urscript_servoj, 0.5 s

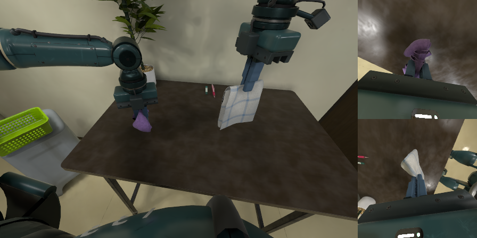R joints 120 21 -97 85 -62 97 127, 450 -60 982, 0 0 -100, -88 -47 0, 3. L joints 116 53 -113 115 104 -82 -94, 409 222 836, 0 0 -100, 47 -88 0, 11. Torso joints 224. Base. Camera 109 21 1157, 71 19 -68, 26 -97 0
servoj([2.0988, 0.3611, -1.6875, 1.4903, -1.0841, 1.6869, 2.2090]) # right
rq_move(249) # right
servoj([2.0272, 0.9236, -1.9745, 2.0046, 1.8079, -1.4288, -1.6476]) # left
rq_move(229) # left
set_torso([0.224])
set_base([0.000, 0.000, 0.0000])

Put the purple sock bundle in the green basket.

servoj([2.0993, 0.3601, -1.6874, 1.4901, -1.0840, 1.6872, 2.2100]) # right
rq_move(243) # right
servoj([2.0273, 0.9248, -1.9743, 2.0054, 1.8077, -1.4289, -1.6521]) # left
rq_move(238) # left
set_base([-0.008, 0.072, 0.0000])
